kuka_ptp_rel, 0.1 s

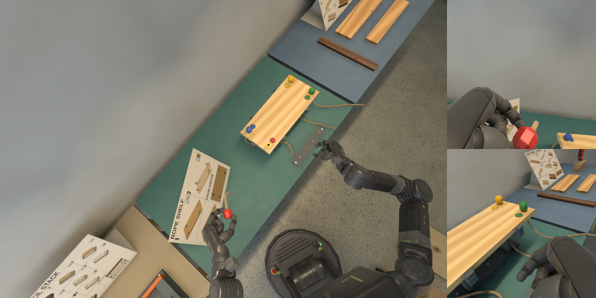R joints 56 51 -39 120 34 -90 108, 538 -246 1113, 51 43 -74, 64 -76 0, 14, tips 16 26 124, 15 67 125, 7 43 74, -10 41 66, -21 39 59. L joints 111 63 -61 114 80 -79 106, 460 213 1370, 44 -70 -56, -85 -53 0, 16, tips 16 -26 125, 16 -70 125, 6 -45 63, -10 -43 56, -22 -41 51. Torso joints 330. Base. Camera 380 152 2162, 34 -4 -94, -47 -87 -13

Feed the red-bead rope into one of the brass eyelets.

R: PTP_REL {A1 -0.11, A2 -0.53, A3 -0.38, A4 0.30, A5 -0.37, A6 -0.08, A7 0.16}
R: GRIP(2.5)
L: PTP_REL {A1 0.43, A2 0.15, A3 -2.89, A4 2.57, A5 -0.72, A6 -0.13, A7 1.30}
L: GRIP(1.1)
